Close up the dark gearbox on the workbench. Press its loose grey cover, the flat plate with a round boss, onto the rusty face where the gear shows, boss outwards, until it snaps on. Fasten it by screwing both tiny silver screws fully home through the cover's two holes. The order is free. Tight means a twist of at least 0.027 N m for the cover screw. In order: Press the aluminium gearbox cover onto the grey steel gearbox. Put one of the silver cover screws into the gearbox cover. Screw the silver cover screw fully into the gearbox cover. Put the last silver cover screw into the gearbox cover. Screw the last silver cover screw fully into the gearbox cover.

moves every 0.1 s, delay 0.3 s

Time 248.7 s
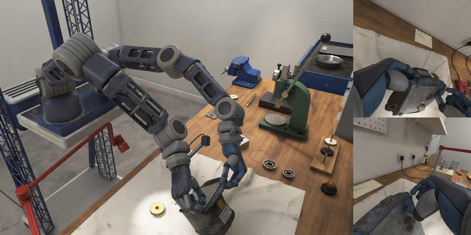C533 R513639363559571461477469408006t514526590i515553591m505536561r492533555e432564429 L530637383442528424431434529000t513466604i518455604m504455605r490455602e494595495

Rt500503500i500497500
Rt500504500i500500501
hold
Rt500503501i500501500
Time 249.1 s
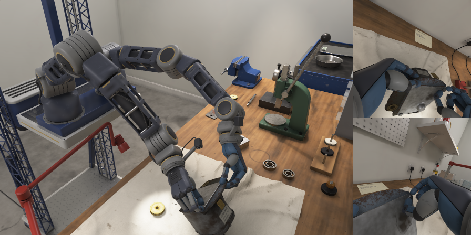C533 R513639364559571462486462408005t514526590i515552591m505536562r492533555e432563430 L530637383442528424431434529000t512466604i517455604m504455605r490455602e494595495

Rt501499500i501497499
Rt501502498i501494497m500500499r500501499
Rt501505497i501492496m500500497r500500497
Ri501493496
R499499501500501499500t501507497i501494497m500500497r500500498
R499498501510512493500m500500497r500500498e498504495
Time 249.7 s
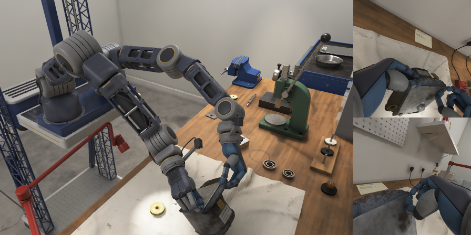C533 R513639363559571462486462409001t515529590i516549591m505536561r492534555e432563430 L530637383442528424431434529000t512466604i517455604m504455605r490455602e494595495

R499499501523527485500r500500498
R499499501530536480500i501493497m500500497r500500498e504510496
R500499501532538479500t501507497r500500498
R500499501532539479500m500500497r500500498
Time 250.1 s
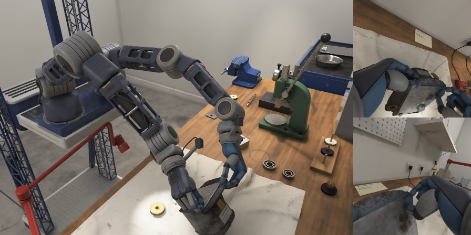C533 R513639363559571462471474408000t515530590i515549591m506536558r492534552e432565429 L530637383442528424431434529000t512466604i517455604m504455605r490455602e494595495

R500499502532539479500
R500499502533539479500m500501498r500501498
R500499502533539478500 Lt502462476m500509495
R501499502532538478500
